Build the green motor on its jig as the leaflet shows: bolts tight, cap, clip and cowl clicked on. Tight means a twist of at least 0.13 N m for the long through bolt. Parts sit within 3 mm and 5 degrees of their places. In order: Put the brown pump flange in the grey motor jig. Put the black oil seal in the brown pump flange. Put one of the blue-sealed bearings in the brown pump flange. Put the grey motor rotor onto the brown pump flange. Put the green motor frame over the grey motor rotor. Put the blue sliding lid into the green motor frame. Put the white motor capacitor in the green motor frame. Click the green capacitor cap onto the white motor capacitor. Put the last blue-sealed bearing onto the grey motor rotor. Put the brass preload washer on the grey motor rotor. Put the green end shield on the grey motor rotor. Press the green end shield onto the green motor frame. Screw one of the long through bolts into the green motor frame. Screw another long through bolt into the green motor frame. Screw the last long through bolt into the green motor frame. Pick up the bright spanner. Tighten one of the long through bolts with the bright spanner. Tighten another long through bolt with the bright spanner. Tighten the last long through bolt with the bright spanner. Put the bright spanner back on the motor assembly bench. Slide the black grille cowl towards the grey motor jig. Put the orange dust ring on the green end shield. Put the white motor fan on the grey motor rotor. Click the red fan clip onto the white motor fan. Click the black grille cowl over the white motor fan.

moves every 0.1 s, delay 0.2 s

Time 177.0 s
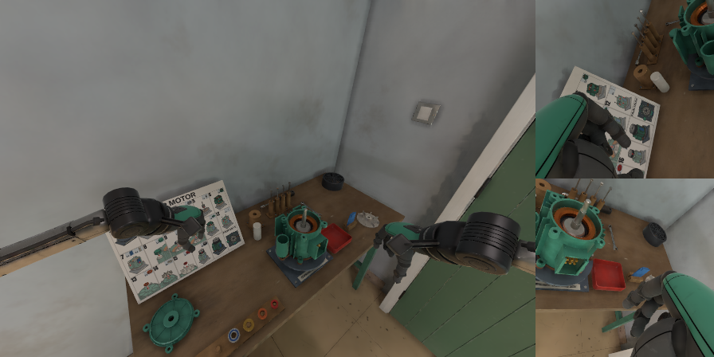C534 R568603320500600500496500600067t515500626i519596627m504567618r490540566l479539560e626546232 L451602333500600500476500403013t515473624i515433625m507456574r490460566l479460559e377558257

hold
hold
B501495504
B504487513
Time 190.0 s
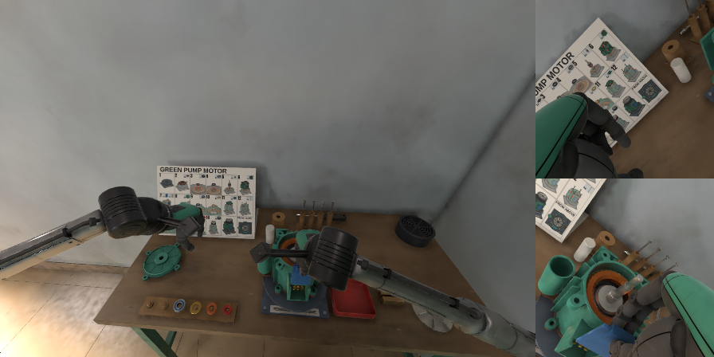C534 R518607316501600501506499600007t514535624i523557625m506557625r490543556l478542551e595581265 L451602331500600500476500403013t515473624i515433625m507456574r490460566l479460559e378561255

R499506499502501500500
R499506500502501500500
R500505500501501500500
R500505500
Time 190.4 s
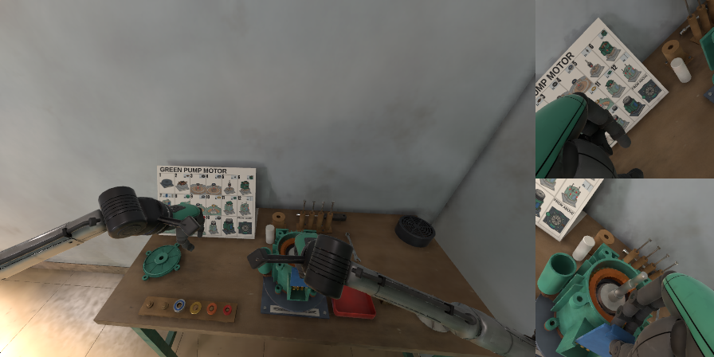C534 R517609316501600503507497600007t514535624i523557625m506557625r490543556l478542551e595582265 L451602331500600500476500403013t515473624i515433625m507456574r490460566l479460559e378561255

R500506500
R500506500
R500506500
R501506500
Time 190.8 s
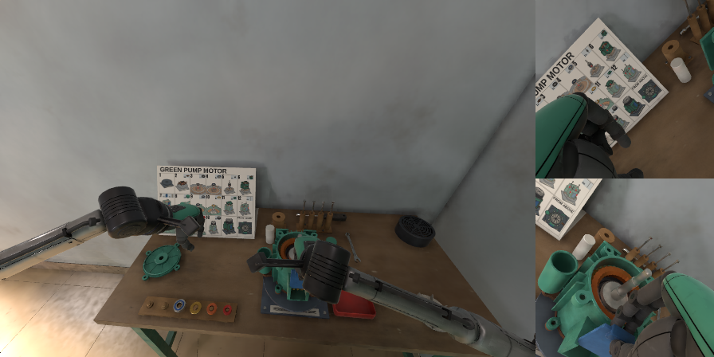C534 R517612316501600503508497600007t514535624i523557625m506557625r490543556l478542551e595583264 L451602331500600500476500403013t515473624i515433625m507456574r490460566l479460559e378561255

R500506500
R500506500
R500506500
R500506500
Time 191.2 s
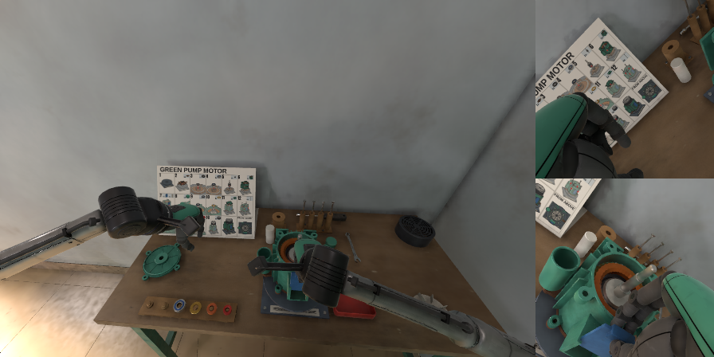C534 R517615316501600503508497600007t514535624i523557625m506557625r490543556l478542551e595583263 L451602331500600500476500403013t515473624i515433625m507456574r490460566l479460559e378561255

R500506500m499490495
R500506500
R500506500
R500506500
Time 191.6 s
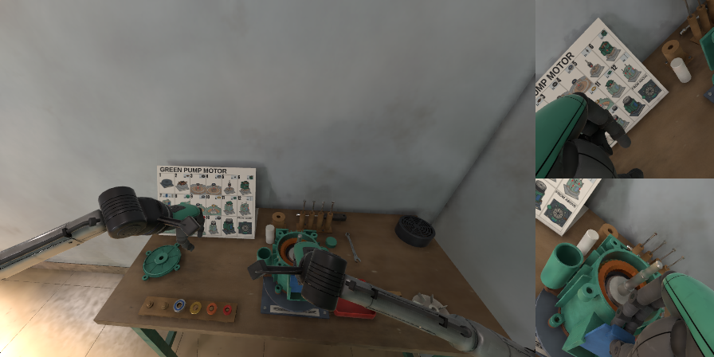C534 R517617316501600503508497600007t514535624i523557625m506557625r490543556l478542551e595584262 L451602331500600500476500403013t515473624i515433625m507456574r490460566l479460559e378561255

R500506501e501499501
R500506501
R500505501
R500500500
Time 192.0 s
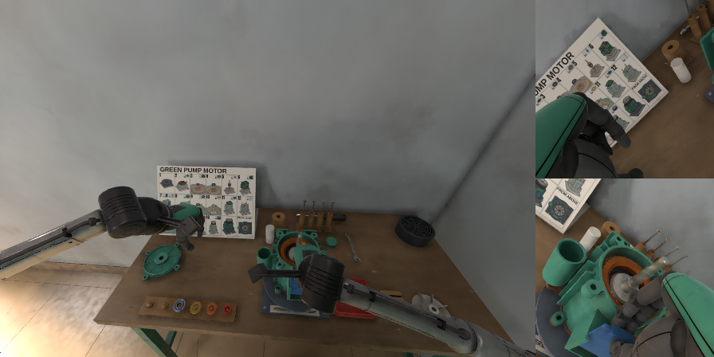C534 R517619316501600503508497600007t514535624i523556625m506557625r490543556l478542551e595584262 L451602331500600500476500403013t515473624i515433625m507456574r490460566l479460559e378561255

hold
hold
hold
hold
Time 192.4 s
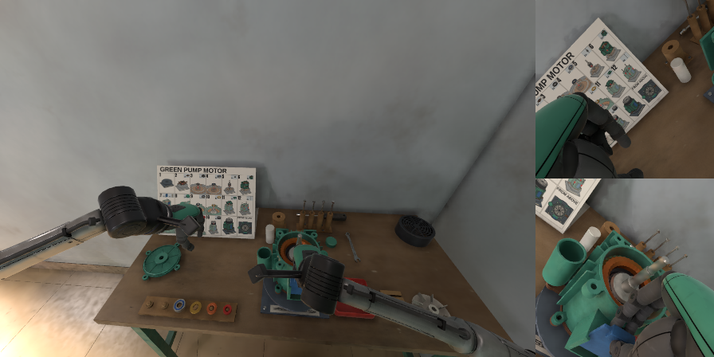C534 R517619316501600503508497600007t514535624i523556625m506557625r490543556l478542551e595584262 L451602331500600500476500403013t515473624i515433625m507456574r490460566l479460559e378561255

hold
hold
R501502501i499491497
R501505500
R501507500
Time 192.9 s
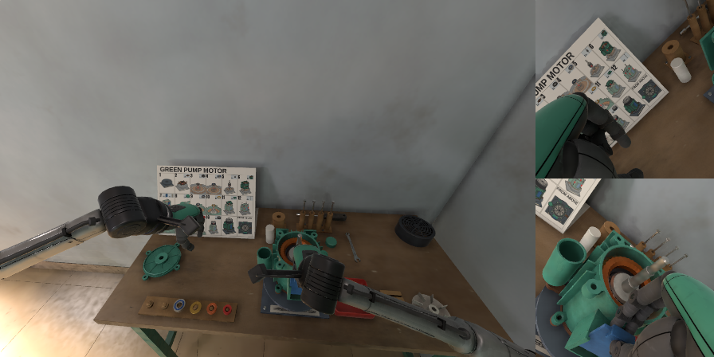C534 R517619316501600503508497600007t514535624i523556625m506557625r490543556l478542551e595584262 L451602331500600500476500403013t515473624i515433625m507456574r490460566l479460559e378561255

R500500500
hold
hold
hold
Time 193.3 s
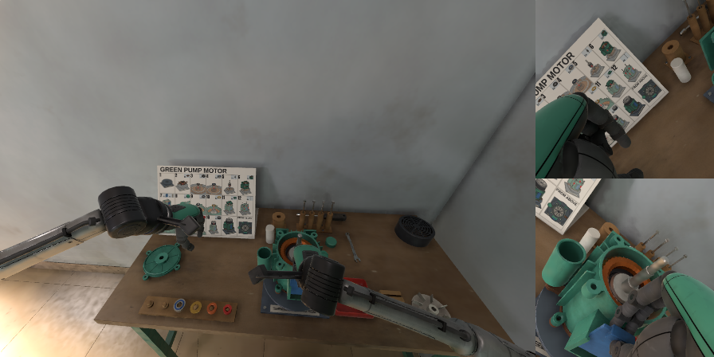C534 R517619316502600504508496600007t514535624i524556625m506557625r490543556l478542551e595584262 L451601331500600500476500403013t515473624i515433625m507456574r490460566l479460559e378561255

hold
hold
R501499500t502517494i498492497m500492496
R501499499t502514496i499493498m500493497
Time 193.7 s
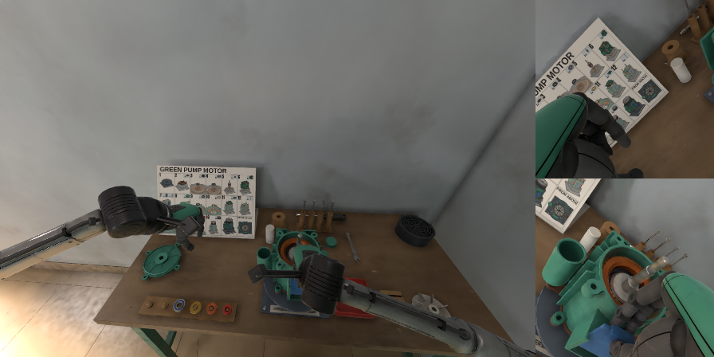C534 R517619316501600503508497600007t514535624i524557625m506557625r490543556l478542551e595584262 L451601331500600500476500403013t515473624i515433625m507456574r490460566l479460559e378561255

Rt502512496i499494498
R500501499t501511497i499495498m500494497
R500502500t501511497
R500504500t501510497i499496498m499495497
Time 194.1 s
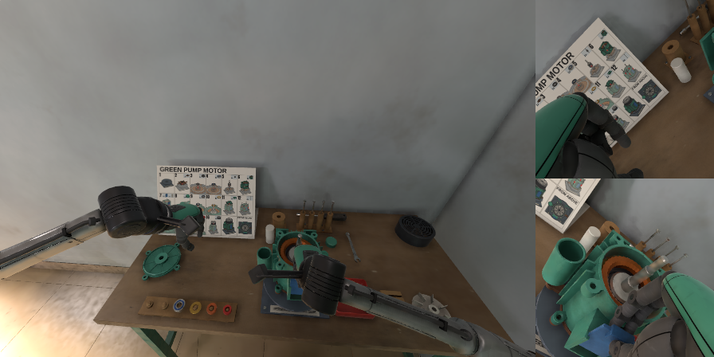C534 R518619316501600503508497600007t514535624i524557626m506557625r490543556l478542551e595584261 L451602331500600500476500403013t515473624i515433625m507456574r490460566l479460559e378561255

Rt501510497m499495498
Rm499496498
R501503500t501509497i499496499
hold
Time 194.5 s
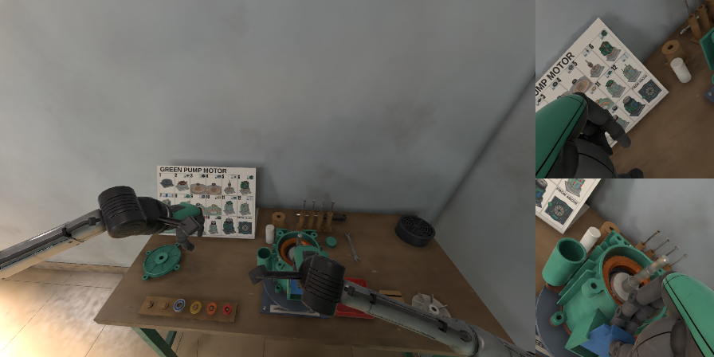C534 R517619316501600504508496600008t514534624i524557625m506557625r490543556l478542551e595584262 L451601331500600500476500403013t515473624i515433625m507456574r490460566l479460559e378561255

Rt501509498
R501502500501501499500
R501500499505501499500
R501499499510500499500
R501501498515500499500
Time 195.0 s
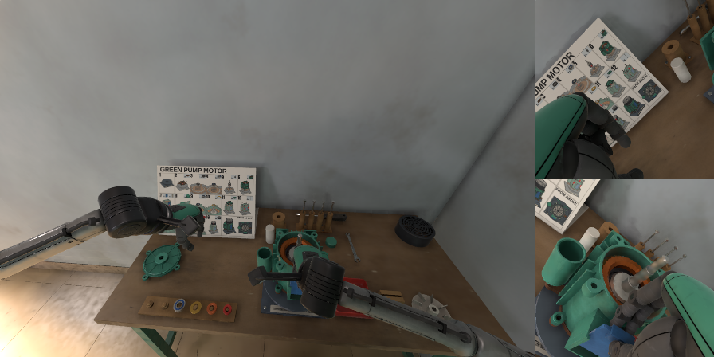C534 R517619316502600505508495600008t514534625i524557625m506557625r490543556l478542551e595584261 L451602331500600500476500403013t515473624i515433625m507456574r490460566l479460559e378561255

R500503497519500499500
R500506497520501499500
R500505498516500499500
R500503500509500499500
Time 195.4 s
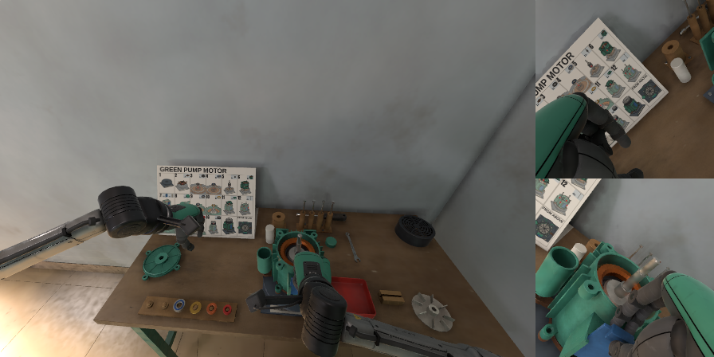C534 R517620315503596529508470595008t514534625i524557626m506558625r490543556l478542551e597586257 L451601331500600500476500403013t515473624i515433625m507456574r490460566l479460559e378561255

R500501501
hold
hold
R501501501502500500500
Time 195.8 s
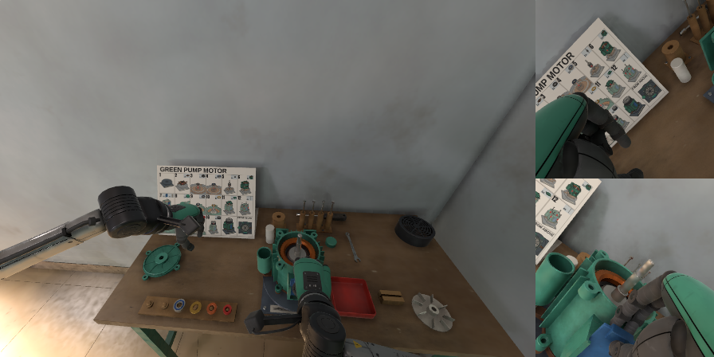C534 R517621315504593537508463593009t514534625i524558626m506558626r490543556l478542551e598586255 L451601331500600500476500403013t515473624i515433625m507456574r490460566l479460559e378561255

R501503501504500500500
R501505501505500500500
R500506501505500499500
R500506501e500500501
hold
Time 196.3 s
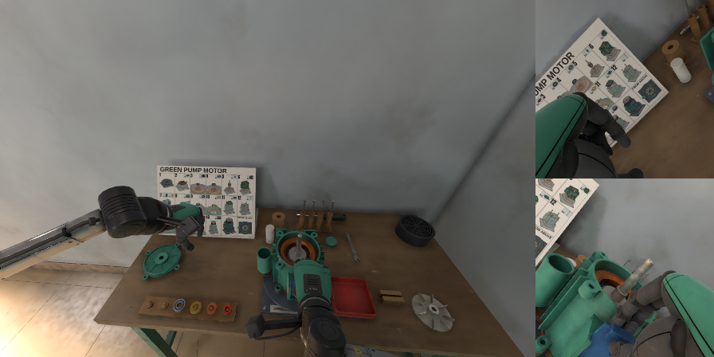C534 R517622315504591540508459591009t514534625i524558626m506559626r490543556l478542551e598587254 L451601331500600500476500403013t515473624i515433625m507456574r490460566l479460559e378561255

hold
R500500501
hold
hold
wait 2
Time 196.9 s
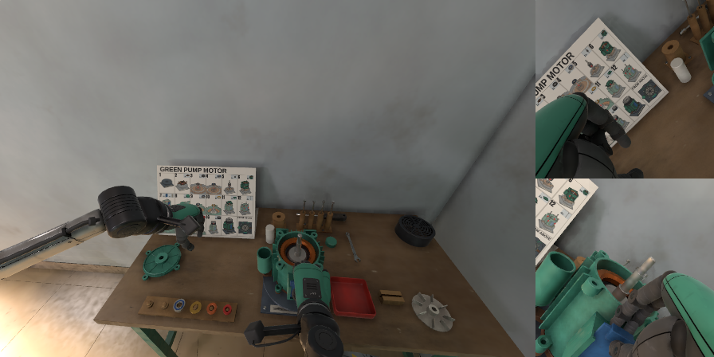C534 R517623315504590543507457590009t514534624i524558626m506559626r490543556l478542551e598587254 L451601331500600500476500403013t515473624i515433625m507456574r490460566l479460559e378561255

hold
R501500502t501506498i499496499m500495498
Rt500502499i500499499m500498499
Rt500499500i500501500m500501500
Rt500499500i500502500m500502500
Rt500499500i500502500m500503500
Rt500499500i500502500m500504500
Rt500499500i500502500
Rm500505501
hold
Rm500506502
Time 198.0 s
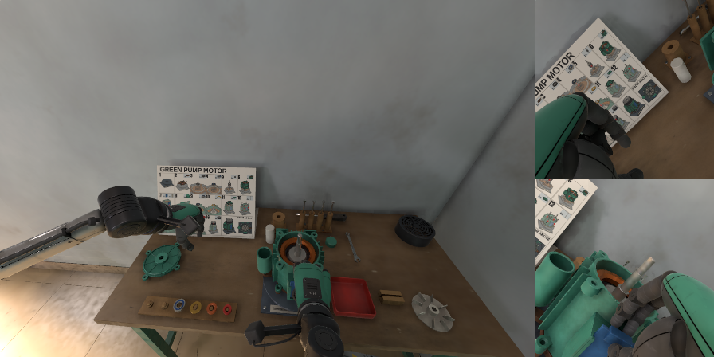C534 R518623315504590543507457590015t514530625i524562626m505559625r490543556l478542551e598587254 L451601331500600500476500403013t515473624i515433625m507456574r490460566l479460559e378561255

Rm500507502
hold
Rm500507502
Rm500508502
R500492501t500501500
R500477498
R508466497497500501500i500501500m500502501r500499501l500500501
R523462498494499501500m500496499r500498504l500499503
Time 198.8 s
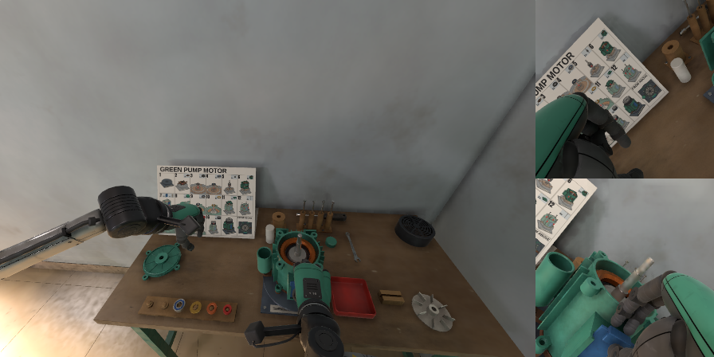C534 R518622315505590543507456590018t514531625i524562626m505564626r490543556l478542551e598587254 L451601331500600500476500403013t515473624i515433625m507456574r490460566l479460559e378561255

R538466502490497500500t501501500i500500499m501495499e536465493
R544473505489497500500i500499500m501496499r500499507l501498505e540458487
R533484505492498500500r500499505l500499503
R514493502496499500500r500499505l500500503
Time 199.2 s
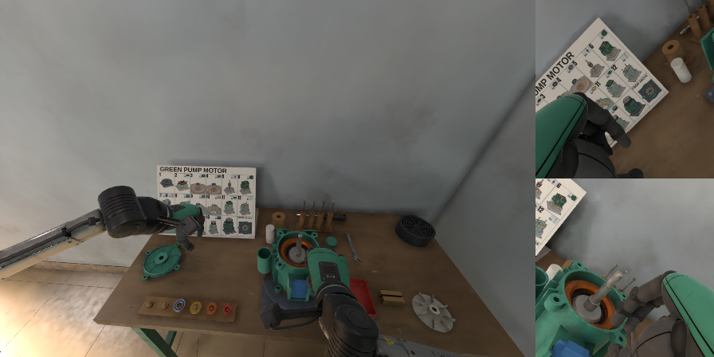C534 R526608314503593537506463593017t514531625i524562626m506564626r490541559l478541553e606579253 L451601331500600500476500403013t515473624i515433625m507456574r490460566l479460559e378561255

Rr500500502l500500502
R499500500r500500502
Rl501500501
Rl501500501
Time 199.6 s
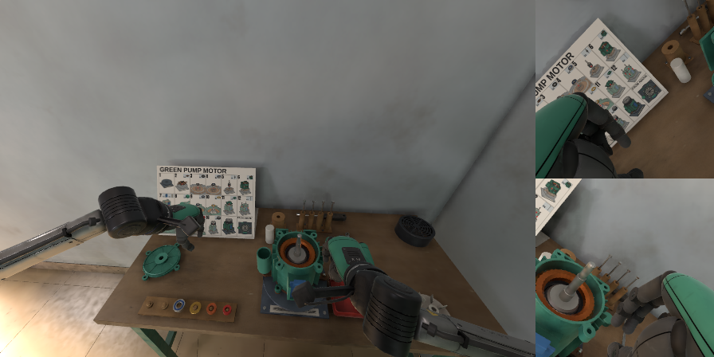C534 R534605316503596529504470595015t515532625i524562626m506562626r490540565l478540558e613571250 L451602331500600500476500403013t515473624i515433625m507456574r490460566l479460559e378561255

Lt500504501i500494501m499500504
R500500500 Lt500516502i501482502m499496521
Rl500499501 Lt500529501i504471501m498473543
Lt500532498i508470498m497449544
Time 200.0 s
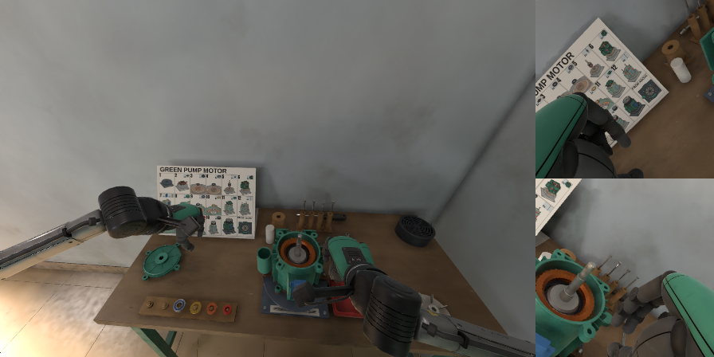C534 R534605316503595530504470595015t515532625i524561626m506562626r490540566l479540559e613571250 L451602331500600500476500403018t515476625i515429626m506457577r490460566l479460559e378561255

Lt500523497i506480497m500452527
Li504491498m503467506
Lm503482500
hold
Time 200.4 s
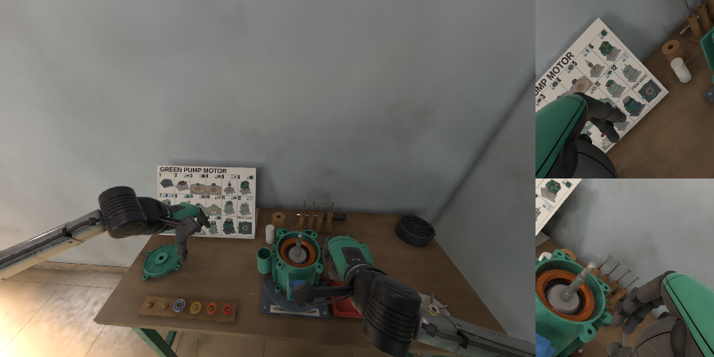C534 R534605316503595530504470595015t515532625i524561626m506562626r490540566l478539559e613571250 L451602331500600500476500403094t515510624i522396625m504407626r490460566l479460559e378561255

L501501502t500498501i501502501m500504500
L509507511500499500500t500493502i501507501m500511500
L518513523500497500500t500489501i500512500m500511499
L528519533500496500500t501488501i500511500m500511500
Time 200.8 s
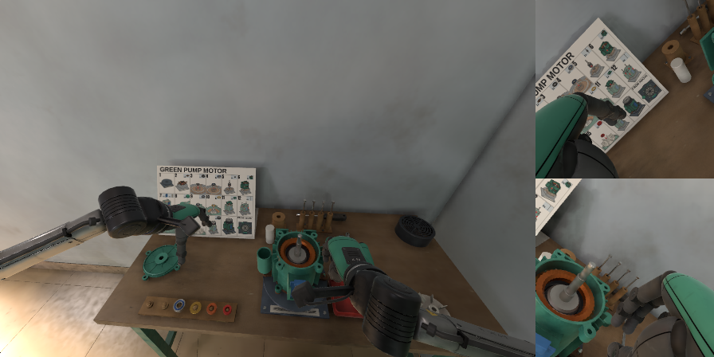C534 R534605316503595530504470595015t515532625i524561626m506562626r490540566l478539559e613571250 L451602331500600500476500403096t515512623i523396625m506396626r490460566l479460559e378561255

L532522538500496500500t501491500i500510500m500512500
L535523540500496500500t500491499i500510500m500510500
L534523540501496500500t500491500i500504500m500505500
L534524540501496500500t500497500i500504500m500502500
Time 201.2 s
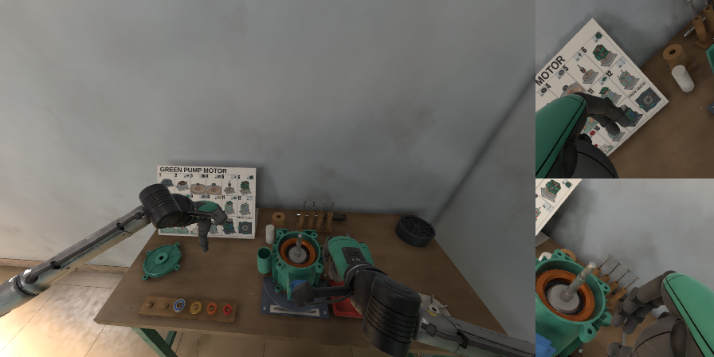C534 R534605316503595530504470595015t515532625i524561626m506562626r490540566l478539559e613571250 L462610345501600499481499402069t515497625i524412626m506414625r490460566l479460559e396580269

L534524540501496500500t500496500
L534524541501495500500t500494500i500503500m500504500r500500499
L534524541501495500500t500500499m500501500r500499500
L533523540501495500500t500497500i500502500m500501500
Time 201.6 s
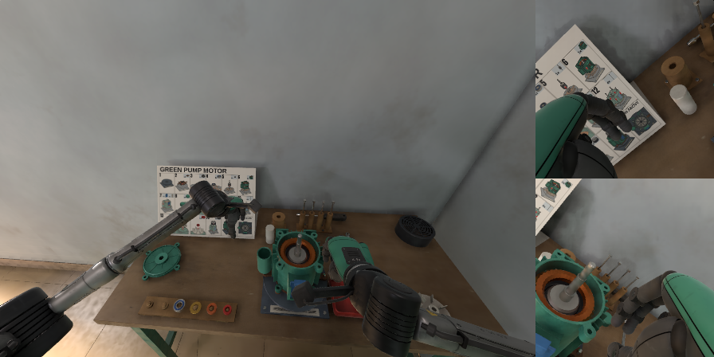C534 R534605316503595530504470595015t515532625i524561626m506562626r490540566l478539559e613571250 L476620361500600499486499401057t515490625i524417626m506418625r490460566l479460559e414586280

L531523537501496500500t500501500i500500499m500498500
L524525529502497500500
L516528520502498500500i500499500m500499500
L507527511
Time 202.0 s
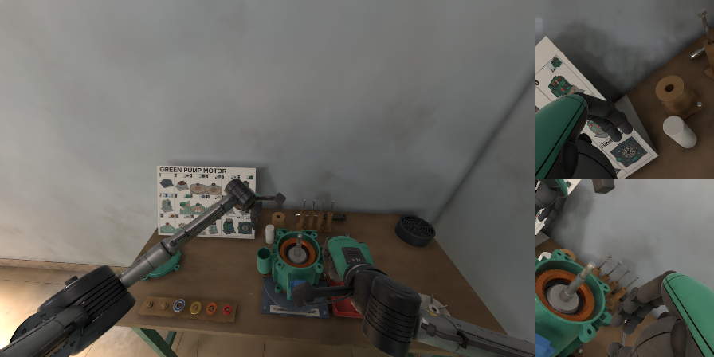C534 R534605316503595530504470595015t515532625i524561626m506562626r490540566l478539559e613571250 L488630376500600498492498400054t515487624i524419625m506419625r490459566l479460559e432585289

L502524504
L499515501
hold
hold
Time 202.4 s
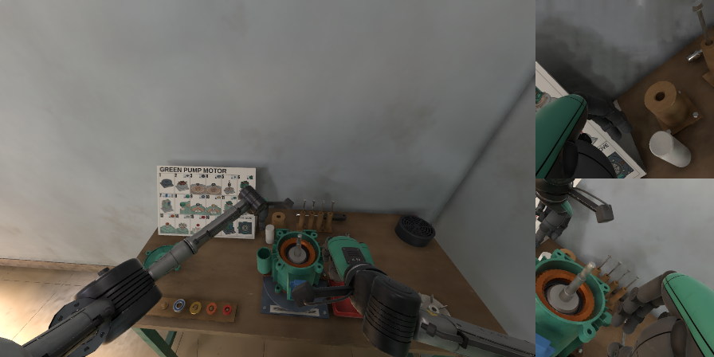C534 R534605316503595530504470595015t515532625i524561626m506562626r490540566l478539559e613571250 L492639380500600500493500400055t515488624i524418625m506418625r490459566l479460559e437585289

hold
hold
L508507504
L516514509
L519520510
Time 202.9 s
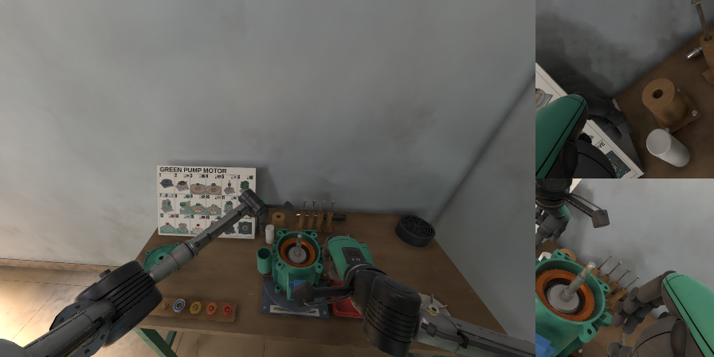C534 R534605316503595530504470595015t515532625i524561626m506562626r490540566l478539559e613571250 L491640380500600500493500400055t515488624i524418625m506418625r490459566l479460559e437586289

L515520508
L509520504
L503517502
L500511500
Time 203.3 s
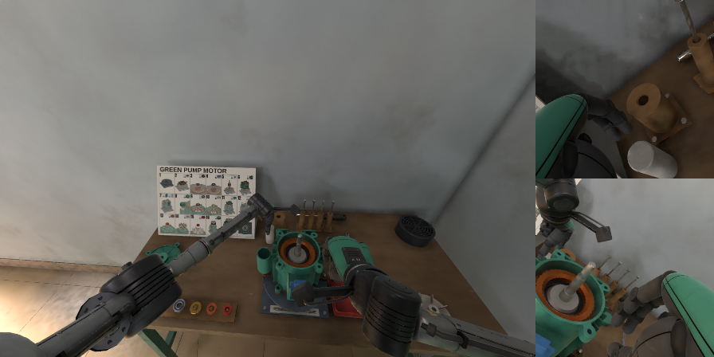C534 R534605316503595530504470595015t515532625i524561626m506562626r490540566l478539559e613571250 L497648384500600500493500400055t515488624i524418625m506418625r490459566l479460559e447584291

hold
hold
hold
Lt500495500i500505500m500505500
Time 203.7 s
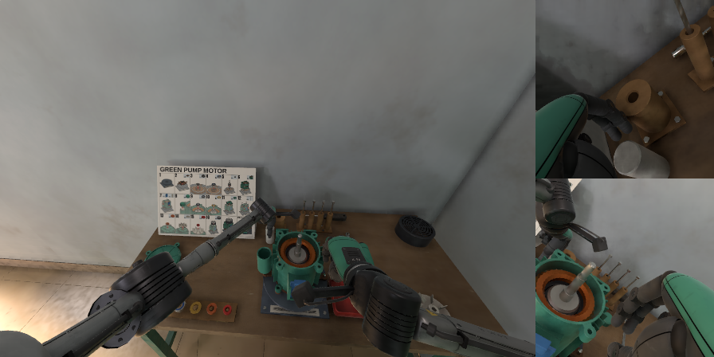C534 R534605316503595530504470595015t515532625i524561626m506562626r490540566l478539559e613571250 L498652384500600500493500400055t515488624i524418625m506418625r490459566l479460559e450583291

hold
Lt500495500i500505500m500505500
Lt500496500i500505500m500505500
Lt500496500i500505500m500505500
Lt500496500i500505500m500505500
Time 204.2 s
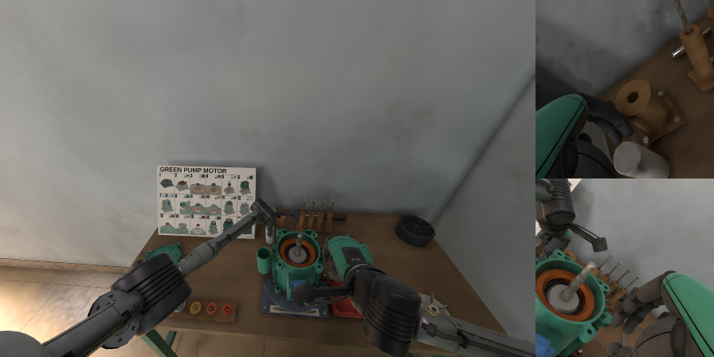C534 R534605316503595530504470595015t515532625i524561626m506562626r490540566l478539559e613571250 L498652384500600500493500400044t515483625i524424625m506424625r490459566l479460559e450583291

Lt500496500i500505500m500505500
Lt500496500i500505500m500505500
Lt500495500i500505500m500505500
Lt500495500i500505500m500503500
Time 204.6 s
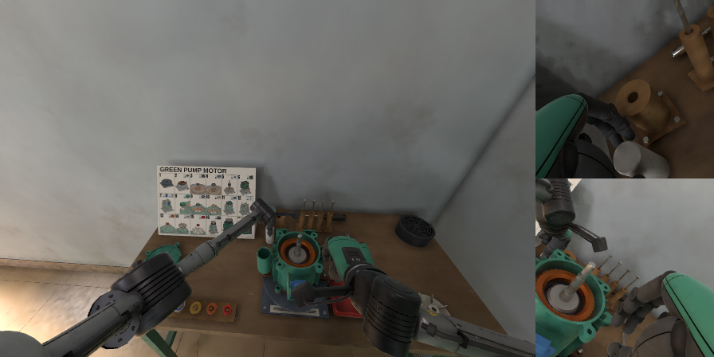C534 R534605316503595530504470595015t515532625i524561626m506562626r490540566l478539559e613571250 L498652384500600500493500400033t515478625i524430625m506430625r490459566l479460559e450583291

Lt500496499i500502499m500502499
Lt500488497i499505498m500506497r500500498l500500499
Lt501480494i499509497m500509496r500500497l500500497
Lt502478493i499510497m499510496r500500497
